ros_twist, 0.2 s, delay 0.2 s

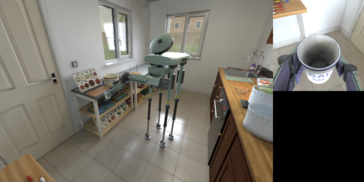R 756 -133 1026, 85 -15 -50, -17 -99 0, 51. Base. Camera 1235 706 1467, -65 -64 -41, -70 72 -1

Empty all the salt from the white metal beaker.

twist: {linear: {x: 0.000, y: 0.000, z: 0.000}, angular: {x: 0.00, y: 0.00, z: 0.00}}
gripper: {position: 0.038}
cmd_vel: {linear: {x: 0.014, y: 0.003}, angular: {z: 0.06}}
